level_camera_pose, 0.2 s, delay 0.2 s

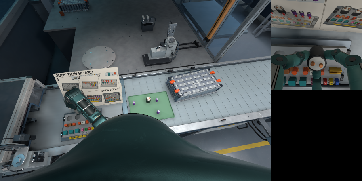R -378 749 288, 2 100 -1, 95 -2 -32, 32, tips 0 -24 152, 22 12 153, -21 12 152. Base. Camera 855, 0 87 50, 100 0 0
R405687322502600499595498468032t500500500i500500500m500500500 B500500500

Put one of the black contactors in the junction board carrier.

R385688312501600499599499485017t500514494i483488491m515491492
